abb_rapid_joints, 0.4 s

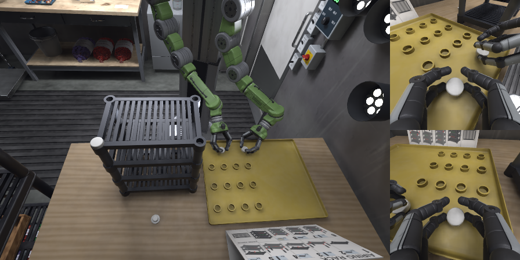R joints -60 20 18 33 124 33 -38, 480 322 43, 67 45 -59, 56 -83 0, 14, tips 18 -17 145, 18 13 144, -18 25 147, -18 -24 147. L joints 63 -6 31 52 86 -102 20, 430 438 42, 70 -40 -59, -49 -87 0, 16, tips 18 18 145, 18 -14 145, -18 -25 147, -18 25 147. Torso joints 829. Base. Camera 1095 300 947, -60 -14 -79, -31 95 7
T_ROB_R: MoveAbsJ [-60.2,19.6,18.1,33.4,123.9,33.2,-38.5], vmax, fine, tool0;
T_ROB_R: g_MoveTo 14.5;
T_ROB_R: Set_thumb [18.4,-17.1,145.0];
T_ROB_R: Set_index [18.4,13.4,144.4];
T_ROB_R: Set_middle [-18.4,25.1,146.8];
T_ROB_R: Set_ring [-18.4,-23.9,146.7];
T_ROB_L: MoveAbsJ [63.0,-5.6,31.3,52.0,85.9,-102.3,20.3], vmax, fine, tool0;
T_ROB_L: g_MoveTo 16.3;
T_ROB_L: Set_thumb [18.3,17.9,145.4];
T_ROB_L: Set_index [18.4,-14.4,144.8];
T_ROB_L: Set_middle [-18.4,-24.7,147.2];
T_ROB_L: Set_ring [-18.4,24.8,147.2];
Set_torso [828.9];
Set_base [0.0,0.0,0.0];

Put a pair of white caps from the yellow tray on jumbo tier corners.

T_ROB_R: MoveAbsJ [-60.4,9.1,33.6,39.1,131.8,42.6,-53.1], vmax, fine, tool0;
T_ROB_R: g_MoveTo 27.4;
T_ROB_R: Set_thumb [18.4,-21.5,146.5];
T_ROB_R: Set_index [18.4,21.7,146.9];
T_ROB_R: Set_middle [-18.4,20.0,147.1];
T_ROB_R: Set_ring [-18.4,-20.6,147.1];
T_ROB_L: MoveAbsJ [62.9,-7.2,31.7,62.6,89.8,-111.4,31.7], vmax, fine, tool0;
T_ROB_L: g_MoveTo 27.9;
T_ROB_L: Set_thumb [18.3,21.9,146.7];
T_ROB_L: Set_index [18.4,-22.0,147.0];
T_ROB_L: Set_middle [-18.4,-19.7,146.5];
T_ROB_L: Set_ring [-18.4,20.1,146.5];
Set_torso [835.1];
Set_base [0.0,-0.1,0.0];
